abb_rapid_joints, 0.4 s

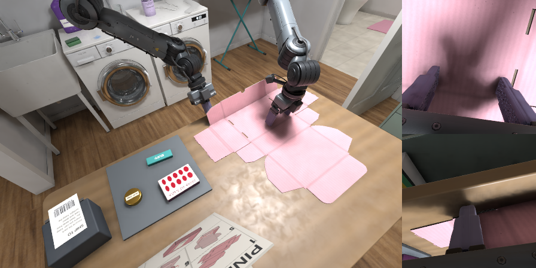R joints -24 33 -60 98 39 -32 34, 178 -150 881, 52 8 -85, -5 100 6, 0. L joints -3 -5 -24 75 4 -83 23, 323 63 877, -18 -1 -98, -5 100 0, 84. Torso joints 786. Base. Camera 658 -411 1418, -60 26 -76, 49 87 -9
T_ROB_R: MoveAbsJ [-24.1,33.1,-60.4,98.1,38.5,-32.0,33.9], vmax, fine, tool0;
T_ROB_R: g_MoveTo 0.0;
T_ROB_L: MoveAbsJ [-2.6,-4.5,-24.1,74.6,4.2,-83.2,23.2], vmax, fine, tool0;
T_ROB_L: g_MoveTo 84.2;
Set_torso [786.3];
Set_base [0.0,0.0,0.0];

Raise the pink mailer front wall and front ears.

T_ROB_R: MoveAbsJ [-16.9,43.9,-50.9,100.9,-1.9,-19.5,70.4], vmax, fine, tool0;
T_ROB_R: g_MoveTo 0.4;
T_ROB_L: MoveAbsJ [-2.2,-4.6,-24.0,72.8,3.7,-81.7,22.7], vmax, fine, tool0;
Set_torso [785.3];
Set_base [0.1,0.1,0.0];
